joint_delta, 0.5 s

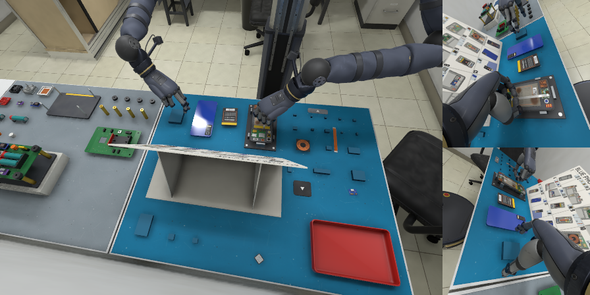R joints -14 49 -3 100 83 -66 -74, 353 -331 63, 0 1 -100, 29 96 1, 94, tips 15 -8 124, 24 101 126, 6 102 125, -10 40 66, -21 39 60. L joints 27 34 -75 110 33 -51 13, 334 7 52, -9 0 -100, -48 88 5, 0, tips 18 -39 103, 20 -53 104, 6 -43 73, -10 -40 64, -21 -39 58. Torso joints 843. Base. Camera 804 9 649, -46 -18 -87, -27 96 -5

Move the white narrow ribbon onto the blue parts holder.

R500500500500500500500501t500499500i500500500r500500500l500500500 L606495421436750551222505t500506504i498492504m499500502r500500502l500500501 B500500500
